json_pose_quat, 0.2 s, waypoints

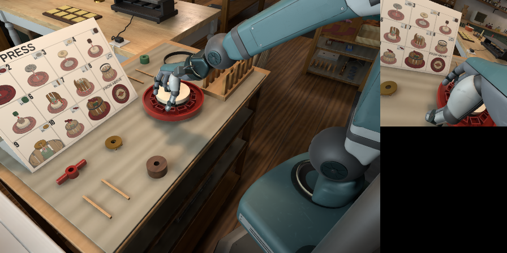R 461 211 147, 10 39 -91, 100 -3 9, 40, tips 15 9 124, 15 84 125, 6 44 74. Base. Camera -62 453 572, 61 -40 -68, -54 -84 0
{"arm": {"position": [0.461, 0.211, 0.147], "rotation": [0.109, -0.695, -0.689, -0.177], "gripper": 0.040, "thumb": [0.015, 0.009, 0.124], "index": [0.015, 0.084, 0.125], "middle": [0.006, 0.044, 0.074]}, "base": [0.000, 0.000, 0.000]}

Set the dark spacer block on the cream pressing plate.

{"arm": {"position": [0.427, 0.257, 0.123], "rotation": [0.125, -0.654, -0.733, -0.141], "index": [0.015, 0.085, 0.125]}}
